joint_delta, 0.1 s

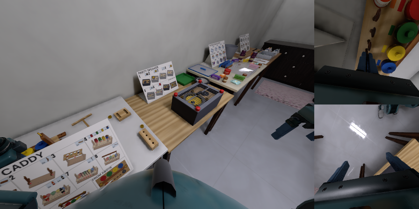R joints 25 106 -27 115 102 -83 17, 325 -462 283, 0 0 -100, 0 100 0, 110. L joints 100 107 -120 101 82 -70 -44, 255 571 113, 0 0 -100, 64 77 0, 6. Torso joints 473. Base. Camera 113 3 607, 74 3 -67, 4 -100 0

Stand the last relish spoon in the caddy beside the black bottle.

L500499499499500502500522 B500500500
